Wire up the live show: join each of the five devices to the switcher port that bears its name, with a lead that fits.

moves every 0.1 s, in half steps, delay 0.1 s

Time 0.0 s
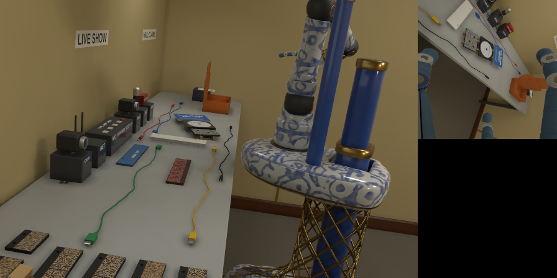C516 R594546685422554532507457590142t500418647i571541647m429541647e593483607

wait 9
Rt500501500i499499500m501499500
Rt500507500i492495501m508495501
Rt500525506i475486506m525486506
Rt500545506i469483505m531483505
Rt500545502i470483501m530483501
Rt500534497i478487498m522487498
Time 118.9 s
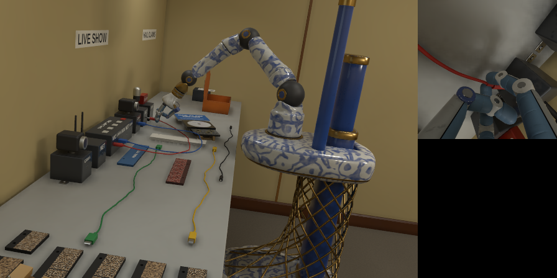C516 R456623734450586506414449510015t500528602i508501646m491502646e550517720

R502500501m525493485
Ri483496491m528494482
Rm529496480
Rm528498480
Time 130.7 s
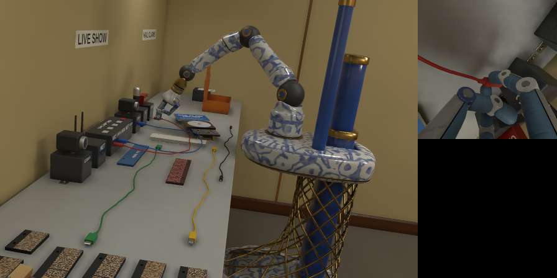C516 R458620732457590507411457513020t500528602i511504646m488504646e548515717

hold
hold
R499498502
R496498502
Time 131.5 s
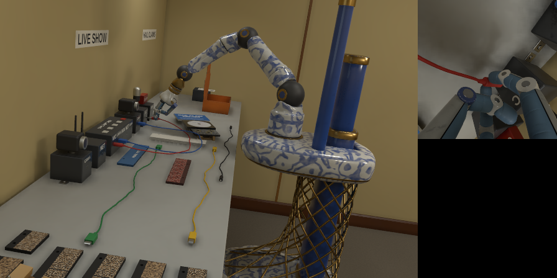C516 R455620733457590507411456513020t500528602i511504646m488504646e547517717

R486500501
R487500502
R493498500
hold
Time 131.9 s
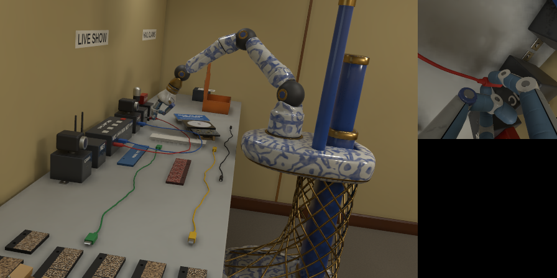C516 R453620733457590507411457513019t500528602i511503645m488504646e546518718

hold
hold
Ri512507499m488507499
Ri512507498m488507498
Ri512507497m488507497
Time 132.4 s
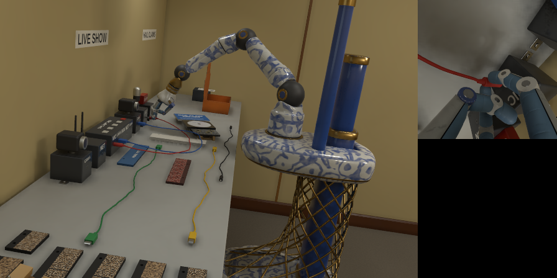C516 R452620733457590507411456513025t500528602i515506644m485506644e546518717

Ri506504501m495504501
Ri499502503m501501503
Ri496500503m504500503
Ri495499502m505499502
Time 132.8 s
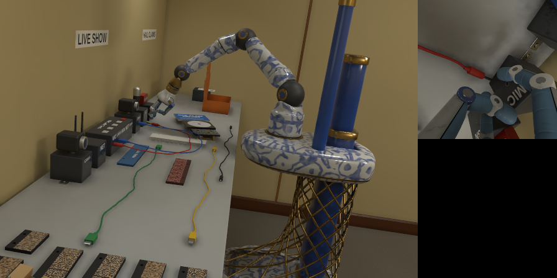C516 R452620733457590507411456513037t500528602i522511645m477511645e546518718

hold
hold
R509506505500510500500i499500500
R517512507498522499500
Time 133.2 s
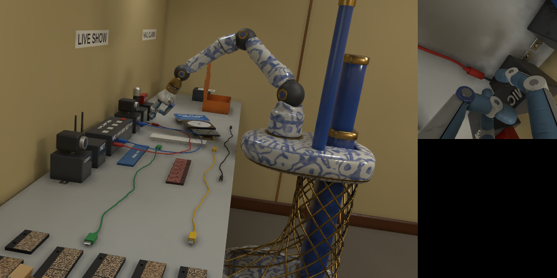C516 R452620733457590507411456513032t500528602i519510647m481511647e546518718

R518518506498528499500
R517522507500528500500
R511526504501518498500
R507526504501510498500
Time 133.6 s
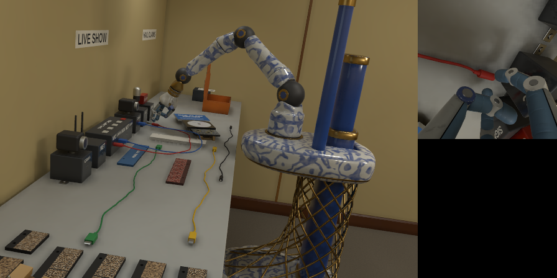C516 R456625735459590515415457531031t500528602i518510647m481510647e542516711

R505524503
R500518500
hold
R500504500
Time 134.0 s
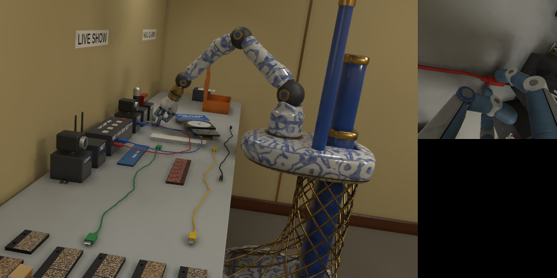C516 R457629735460590516416457533031t500528602i518510647m481510647e540518710

hold
Rm501500500
R500500500i500500501
R501498498
R502494497
hold
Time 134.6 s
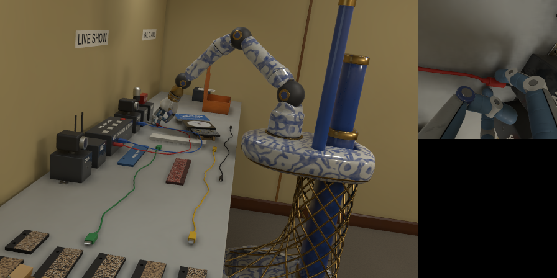C516 R457629735460590516416457533031t500528602i518511647m482511647e540517710

hold
Ri500500499m499500500
hold
Ri498498499m503498500
Ri492495500m508495500
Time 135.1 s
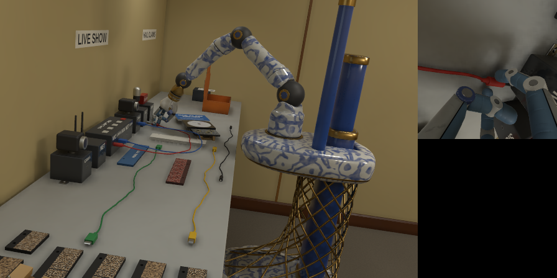C516 R457629735460590516416457533030t500528602i518510646m482510647e540517710

hold
hold
Ri495498499m504498499
Ri493497498m506497498
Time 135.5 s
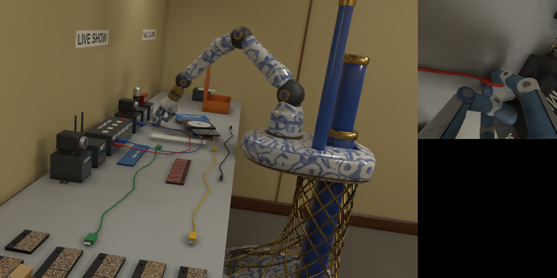C516 R457628735460590516416457533022t500528602i513507648m487507648e540517710

Ri491496497m508497497
Ri489495495m510496496
Ri488495494m511496495
Ri487496493m513497494
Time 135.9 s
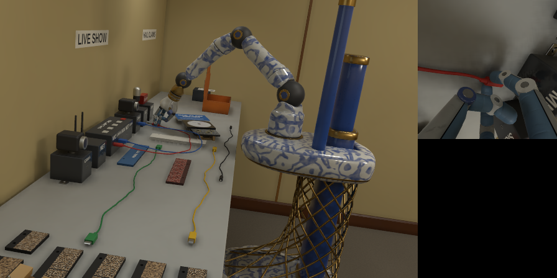C516 R457628735460590516416457533020t500528602i512506648m488506647e540517710

Ri485496491m514497493
hold
hold
R500490500
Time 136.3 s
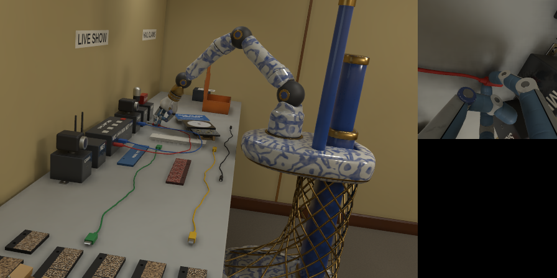C516 R457628735460590516416457533019t500528602i511505646m488505647e540517710

R500478500
R500464500
R500458500
R500472500
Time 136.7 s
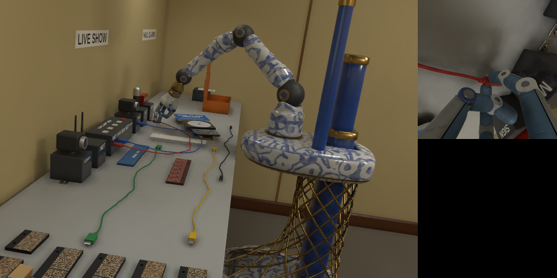C516 R457623735460590516416457533019t500528602i511504646m488504647e542515710

R498488499
hold
hold
R507494504500492500500
